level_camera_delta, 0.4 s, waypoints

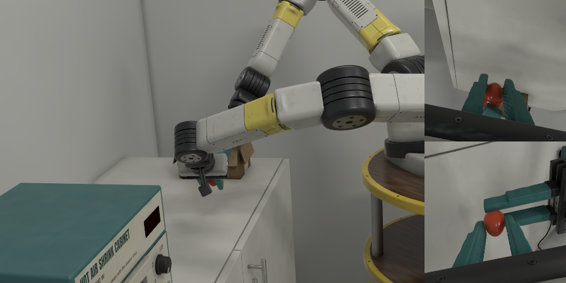R -42 534 1571, -46 72 -53, -13 -64 -76, 31. L -45 558 1549, 13 65 75, -99 0 17, 25. Camera 642, -2 28 96, 100 8 0

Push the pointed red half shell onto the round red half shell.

R500498502499499499470 L500499501500500499491
